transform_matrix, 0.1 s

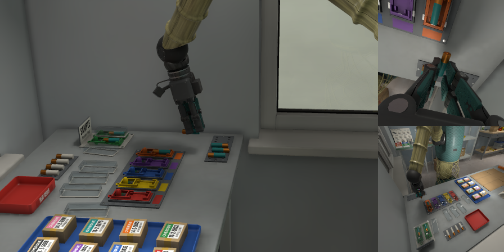R 724 -545 85, -22 -5 -97, 18 -98 1, 13. Base. Camera 188 883 655, 34 -87 -35, -94 -35 -4
matrix: 0.959 0.175 -0.223 0.724 0.168 -0.984 -0.050 -0.545 -0.228 0.010 -0.974 0.085; gripper: 0.013
base: 0.000 0.000 0.000

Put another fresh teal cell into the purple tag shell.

matrix: 0.960 0.174 -0.221 0.753 0.168 -0.985 -0.044 -0.488 -0.226 0.005 -0.974 0.084; gripper: 0.000
